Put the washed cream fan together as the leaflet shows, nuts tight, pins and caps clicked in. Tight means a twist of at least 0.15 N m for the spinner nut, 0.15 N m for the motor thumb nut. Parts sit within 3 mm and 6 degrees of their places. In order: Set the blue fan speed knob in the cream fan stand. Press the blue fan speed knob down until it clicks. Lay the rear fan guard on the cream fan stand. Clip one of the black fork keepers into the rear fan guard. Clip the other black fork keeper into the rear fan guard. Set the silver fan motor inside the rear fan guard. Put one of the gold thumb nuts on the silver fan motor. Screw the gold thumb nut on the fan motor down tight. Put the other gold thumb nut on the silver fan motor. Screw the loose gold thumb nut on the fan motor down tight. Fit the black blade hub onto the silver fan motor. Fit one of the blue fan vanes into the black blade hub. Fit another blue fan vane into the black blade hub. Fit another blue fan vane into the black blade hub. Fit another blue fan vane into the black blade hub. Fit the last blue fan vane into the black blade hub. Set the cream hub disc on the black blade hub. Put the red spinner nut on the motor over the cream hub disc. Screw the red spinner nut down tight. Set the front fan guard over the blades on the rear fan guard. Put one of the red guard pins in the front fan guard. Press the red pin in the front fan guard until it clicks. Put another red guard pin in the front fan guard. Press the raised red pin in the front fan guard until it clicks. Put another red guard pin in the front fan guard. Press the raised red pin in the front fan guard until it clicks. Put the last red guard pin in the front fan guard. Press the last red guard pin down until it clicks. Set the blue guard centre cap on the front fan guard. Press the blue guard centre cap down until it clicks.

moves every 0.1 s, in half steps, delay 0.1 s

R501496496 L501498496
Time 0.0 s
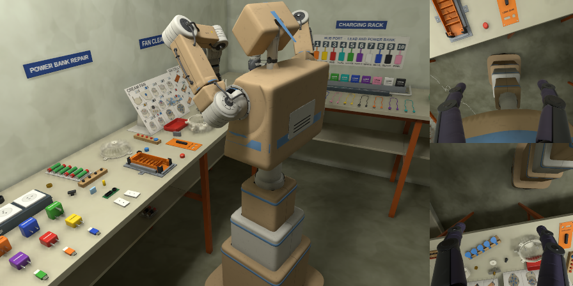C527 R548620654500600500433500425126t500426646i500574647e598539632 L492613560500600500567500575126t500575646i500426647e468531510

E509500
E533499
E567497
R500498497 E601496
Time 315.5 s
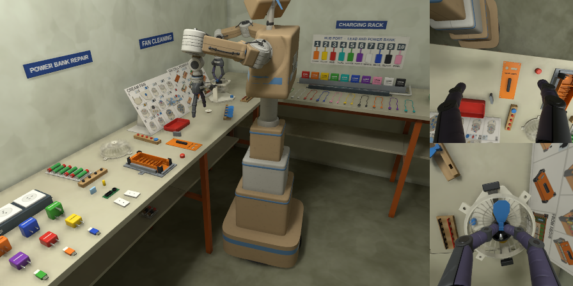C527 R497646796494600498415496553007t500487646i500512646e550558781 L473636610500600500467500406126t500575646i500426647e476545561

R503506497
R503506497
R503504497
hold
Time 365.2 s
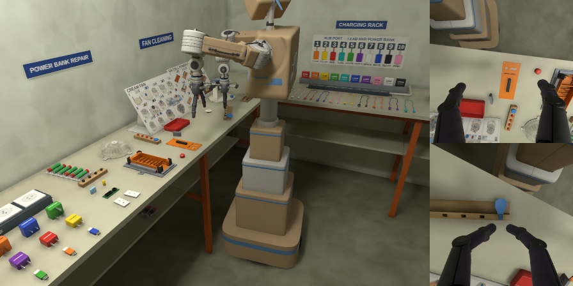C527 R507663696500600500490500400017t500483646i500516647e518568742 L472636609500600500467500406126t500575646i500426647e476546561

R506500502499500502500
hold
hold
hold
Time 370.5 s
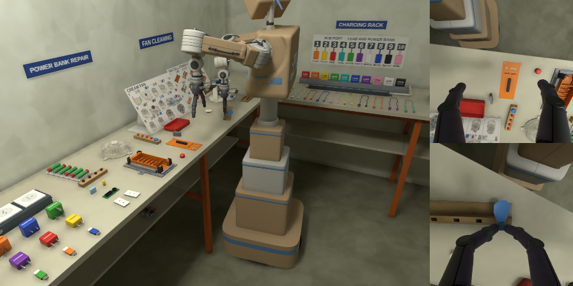C527 R507671696500600500490500400007t500488646i500512647e519575741 L472636610500600500467500406126t500575646i500426647e476545561

hold
hold
hold
R498478521500506500500
R491456544500514500500
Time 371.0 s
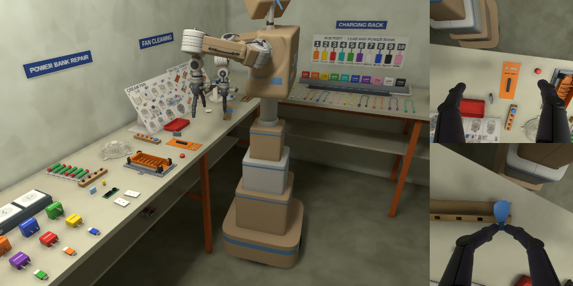C527 R507669696500600500490500400007t500488646i500512647e519573741 L472636610500600500467500406126t500575646i500426647e476545561

R481444574500522500500
R476446598499530497500
R471442615499536497500e544448578
R470442617499536497500e545438566
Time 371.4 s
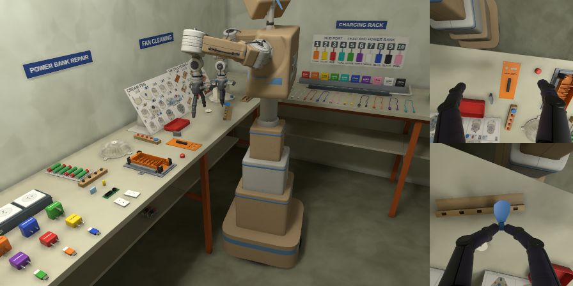C527 R503659710500600499476499403007t500488646i500512647e523566753 L472636610500600500467500406126t500575646i500426647e476545561

R471444614500536500500e544446552
R471442615500536500500
R474446617500538500500
R478450618498538499500
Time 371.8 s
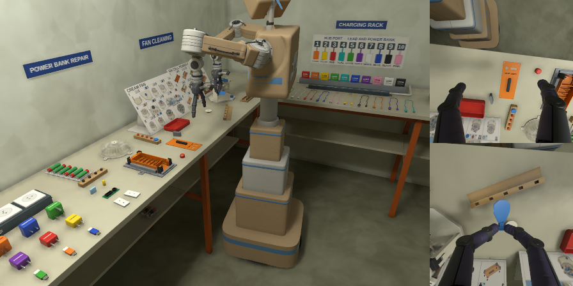C527 R496648734501600498451499413007t500488646i500512647e534555766 L473636610500600500467500406126t500575646i500426647e476545561

R490464625498542499500
R505478627501544498500
R519488630501548498500
R524494626500548500500e536504528
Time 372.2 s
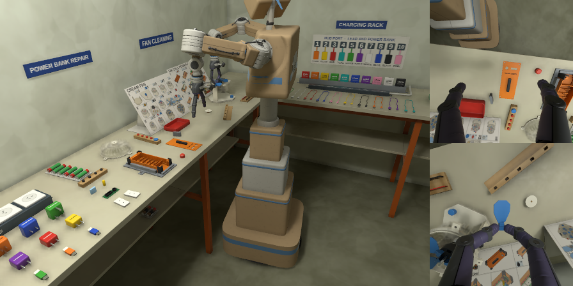C527 R493641756501600496431498428007t500488646i500512647e543553774 L472636610500600500467500406126t500575646i500426647e476545561

R528498623500546500500e529504520
R526496618502544501500e513504510
R521496597502536501500
R514496572502528501500
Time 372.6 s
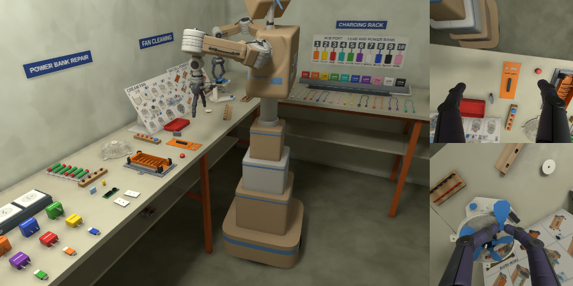C527 R498640783500600495411498455007t500488646i500512647e550554779 L473636610500600500467500406126t500575646i500426647e476545561

R509498536502516501500
hold
hold
hold
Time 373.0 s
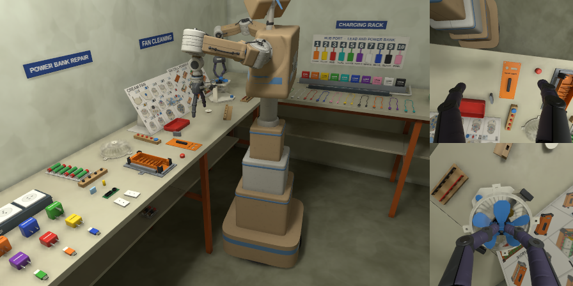C527 R501640796499600495404497471007t500488646i500512647e550555780 L473636610500600500467500406126t500575646i500426647e476545561

hold
hold
R501496496
R500496494
hold
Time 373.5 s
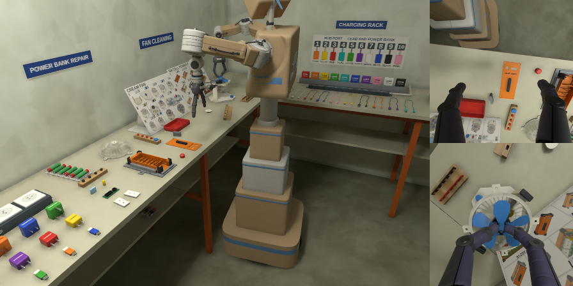C527 R500640796499600496404497471007t500488646i500512647e550555780 L473636610500600500467500406126t500575646i500426647e476545561

hold
hold
R504508495500498500500
R504518495
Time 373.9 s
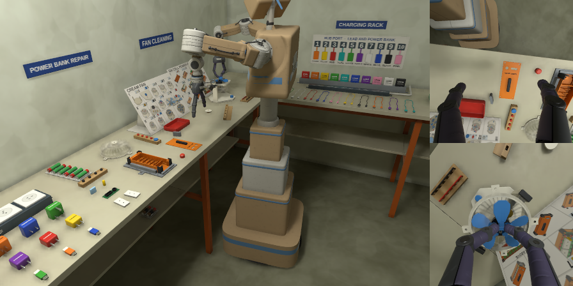C527 R500640796499600496404497471007t500488646i500512647e550555780 L473636610500600500467500406126t500575646i500426647e476545561

R503514497499498502500
hold
hold
hold
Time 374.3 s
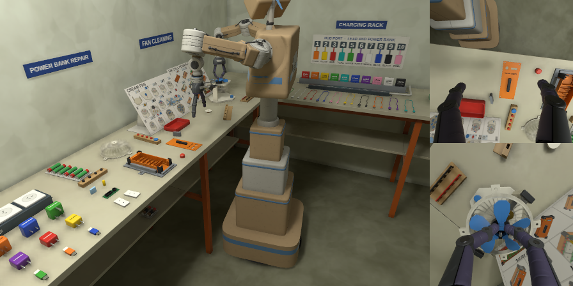C527 R500643795498600495405497470007t500488646i500512647e550556780 L473636610500600500467500406126t500575646i500426647e476545561

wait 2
R503498497
R503500497
R503500497
R503500497
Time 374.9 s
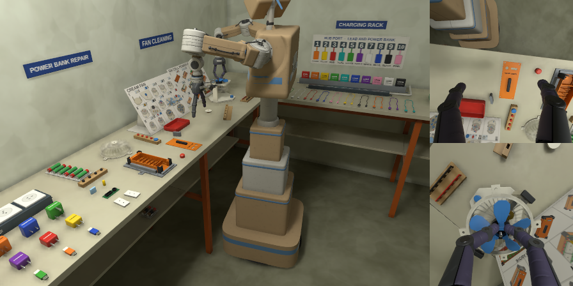C527 R500643795498600495405497470007t500488646i500512647e550556780 L473636610500600500467500406126t500575646i500426647e476545561

R503502497
R503504497
R503506497
R503506497
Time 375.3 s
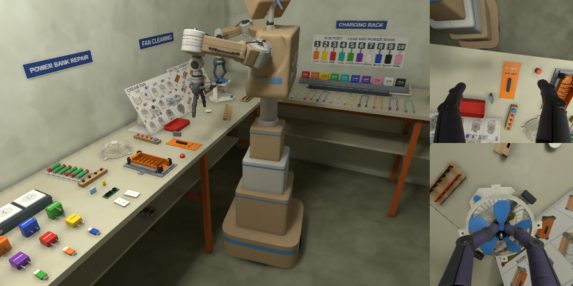C527 R501644795498600495405497470007t500488646i500512647e550557780 L473636610500600500467500406126t500575646i500426647e476545561

R501504496
hold
hold
hold
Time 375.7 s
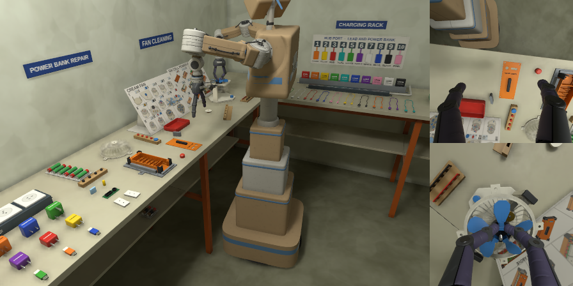C527 R500646795498600495405497470007t500488646i500512647e550558780 L473636610500600500467500406126t500575646i500426647e476545561

Rt500505498i500492497
Rt500502499i500497499
Rt500499500i500501500
Rt500497500i500503500
Rt500496500i500504500
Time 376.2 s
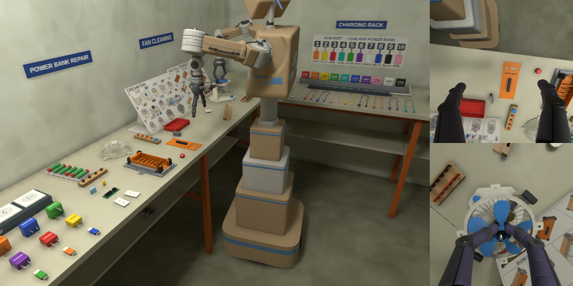C527 R500646795498600495405497470009t500487646i500513647e550558780 L473636610500600500467500406126t500575646i500426647e476545561

hold
Ri500502500
hold
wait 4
R503492499
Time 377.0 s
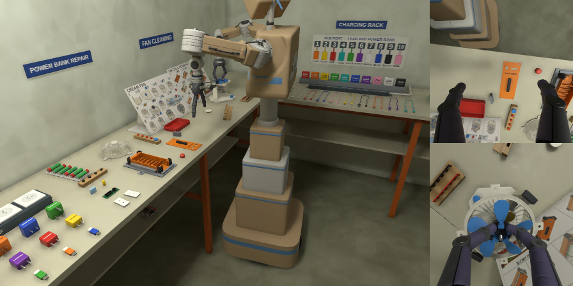C527 R500646795498600495405497470016t500483646i500516647e550558780 L473636610500600500467500406126t500575646i500426647e476545561

R503484497t500495500i500505500
R501464492500498500500t500483500i500517500
R497448480500492500500t500481500i500519500
R488450445501476498500
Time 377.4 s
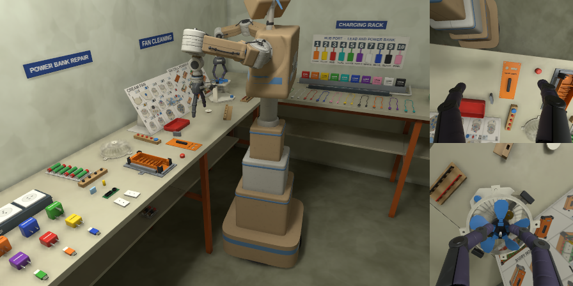C527 R500641795498600495405497469034t500474647i500524647e551556780 L473636610500600500467500406126t500575646i500426647e476545561

R478464409503462499500e477466478
R472486387503452499500e468472472
R473508386503450499500e459488468
R473530390501452498500e450508465
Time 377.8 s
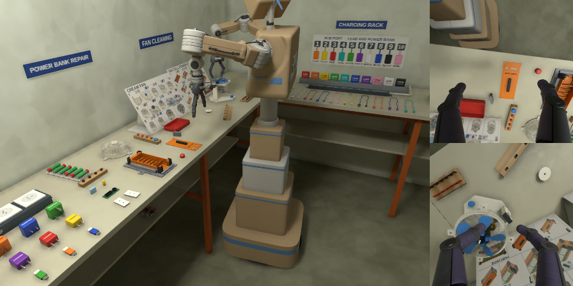C527 R495636777500600497417498444055t500463646i500536647e548549777 L473636610500600500467500406126t500575646i500426647e476545561

R474548393500452500500
R475556397499454502500
R475560395501454503500
R476560400502456501500
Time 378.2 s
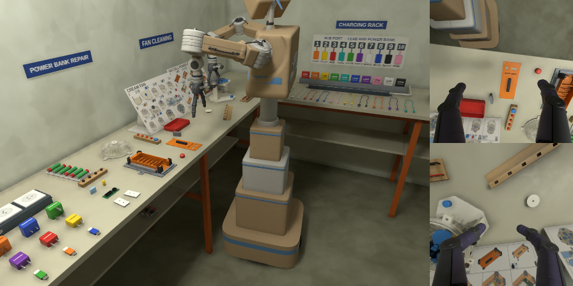C527 R489646755501600498441499419056t500463646i500536647e538553770 L472636610500600500467500406126t500575646i500426647e476545561

R476560400502456501500
R474558403501458503500
R478556411501462503500
R487552436499472502500
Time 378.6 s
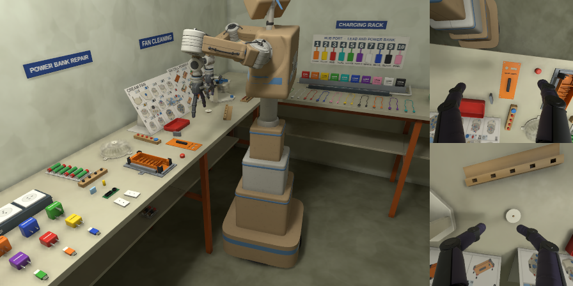C527 R483659734501600500469500405056t500463646i500536647e526560757 L472636610500600500467500406126t500575646i500426647e476545561

R493544463499482502500
R499526487
R501508496
R504498501499500502500
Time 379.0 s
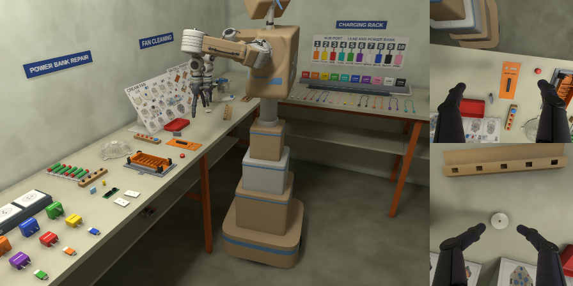C527 R481667727501600500480500402056t500463646i500536647e521567749 L472636610500600500467500406126t500575646i500426647e476545561

hold
hold
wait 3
R505498504
hold
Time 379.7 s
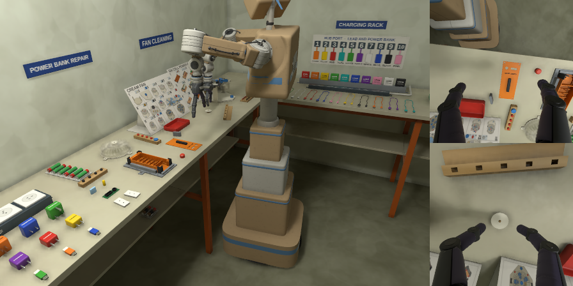C527 R481667727500600500480500402056t500463646i500536647e521567749 L472636610500600500467500406126t500575646i500426647e476545561

hold
hold
R497514503
R493532508
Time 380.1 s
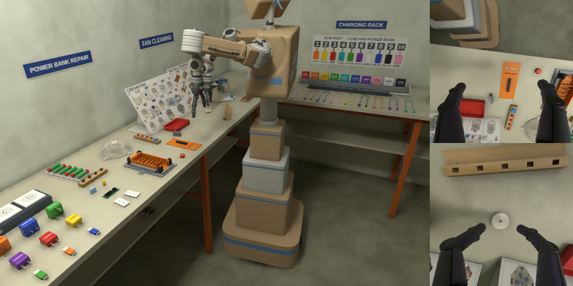C527 R482667728500600500480500402056t500463646i500536647e522567750 L472636610500600500467500406126t500575646i500426647e476545561

R491544507
R496548505
R499544502
R502534501
